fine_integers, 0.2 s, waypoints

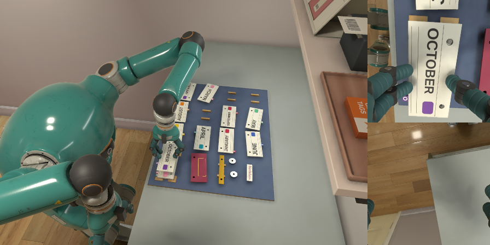R 371 -345 1073, 0 0 -100, 0 100 0, 126, tips 0 -75 146, 12 74 147, -12 74 147. L 363 56 894, -1 0 -100, 99 13 -1, 38, tips 0 29 146, 12 -26 147, -12 -27 147. Base. Camera 615 -610 1754, -19 68 -70, 96 27 0
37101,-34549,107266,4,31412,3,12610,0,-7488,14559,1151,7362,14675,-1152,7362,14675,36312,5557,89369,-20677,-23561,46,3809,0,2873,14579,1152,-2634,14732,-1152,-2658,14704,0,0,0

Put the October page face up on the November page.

37104,-34557,107263,10,31413,-1,12610,0,-7487,14560,1151,7360,14675,-1152,7361,14675,36329,5565,89218,-20683,-23565,37,2360,0,1317,14167,1152,-1515,14440,-1152,-1542,14407,-7,13,1
